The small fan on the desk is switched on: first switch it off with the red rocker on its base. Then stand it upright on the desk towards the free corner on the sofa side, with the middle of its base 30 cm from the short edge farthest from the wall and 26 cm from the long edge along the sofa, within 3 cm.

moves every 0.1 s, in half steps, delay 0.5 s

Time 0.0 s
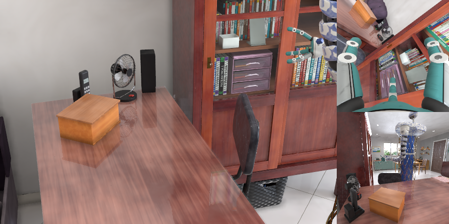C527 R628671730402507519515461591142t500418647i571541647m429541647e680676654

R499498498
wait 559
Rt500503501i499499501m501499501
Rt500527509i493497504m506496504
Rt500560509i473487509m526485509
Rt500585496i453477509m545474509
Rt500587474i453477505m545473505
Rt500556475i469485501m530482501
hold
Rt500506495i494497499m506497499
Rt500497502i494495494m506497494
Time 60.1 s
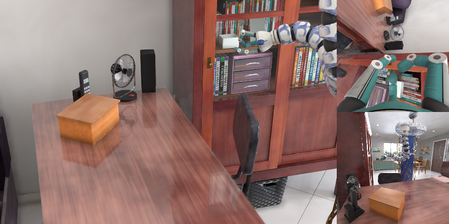C527 R567667720410537523491433574009t500500647i516509609m483510608e653670648

R384490507514498479500
R383488510514500479500
R380488517513500477500
R375490521513500477500
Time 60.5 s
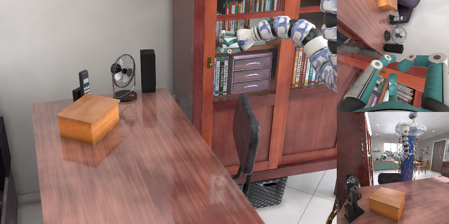C527 R549666719415546525482429567009t500500647i516509609m483510608e647666656

R370490528514498475500e373454586
R367490535513498473500e361446588
R363492541512498471500
R361488549512498471500
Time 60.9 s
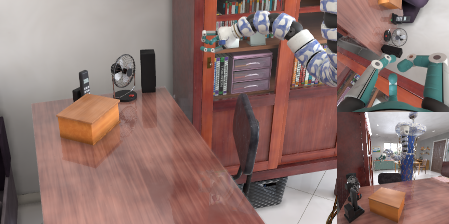C527 R532666720420553528473426562009t500500647i516509609m483510608e635662667

R362492555512498471500
R366490562509498470500
R368492568507500471500
R377492570506500472500
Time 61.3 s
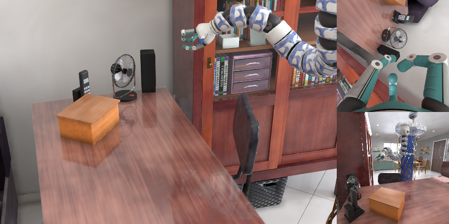C527 R512665724427561531463427557009t500500647i516509609m483510608e617656680

R385492573506500474500
R402494571506500477500
R416496563504500478500
R432494552502500483500
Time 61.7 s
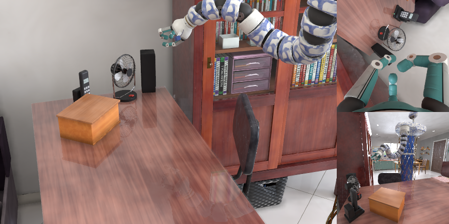C527 R491664732436569533451430552009t500500647i516509609m483510608e592646691

R450496542501500486500
R469494528
hold
hold
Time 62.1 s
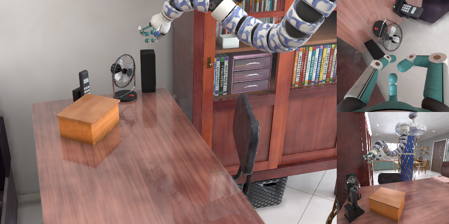C527 R472664744446577535441436549009t500500647i516509609m483510608e568635696

hold
hold
hold
hold
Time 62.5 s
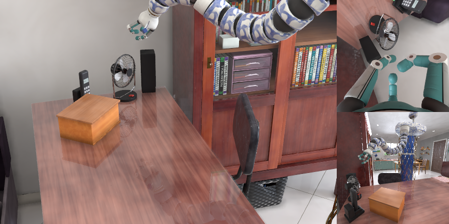C527 R463664751452581535436441549009t500500647i516509609m483510608e553627697

R506498499
R506496499
hold
hold
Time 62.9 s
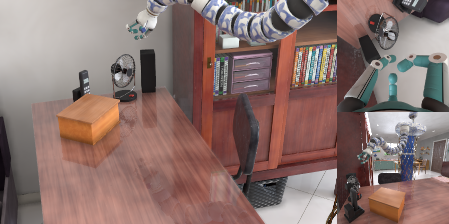C527 R462664752453581535435441549009t500500647i516509609m483510608e552626697

R504496498
hold
hold
hold
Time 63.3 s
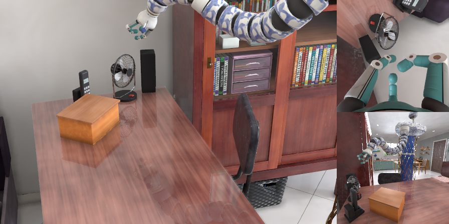C527 R462664752453581535435441549009t500500647i516509609m483510608e552626697

hold
hold
hold
hold
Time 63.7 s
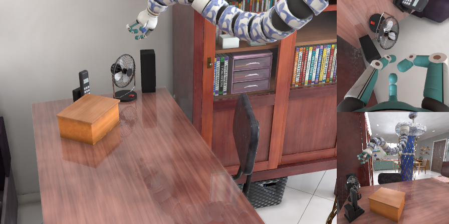C527 R462664752453581535435441549009t500500647i516509609m483510608e552626697

hold
hold
hold
hold
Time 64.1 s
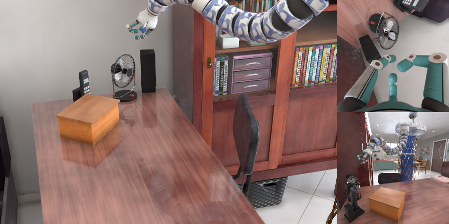C527 R463664752453581535435441549009t500500647i516509609m483510608e552626697

hold
hold
hold
hold
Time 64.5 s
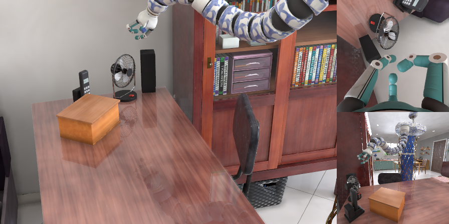C527 R463664752453581535435441549009t500500647i516509609m483510608e552626697

hold
hold
hold
hold
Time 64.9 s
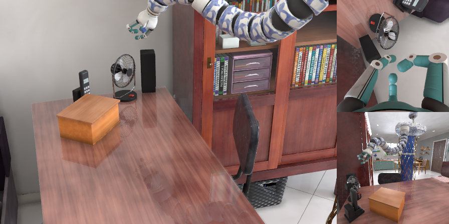C527 R463664752453581535435441549009t500500647i516509609m483510608e552626697

hold
hold
hold
hold
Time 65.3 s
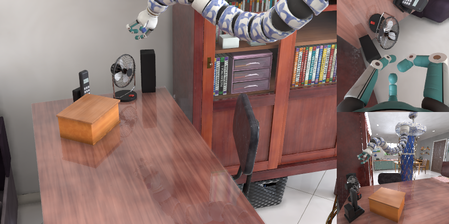C527 R463664752453581535435441549009t500500647i516509609m483510608e552626697

hold
hold
hold
hold
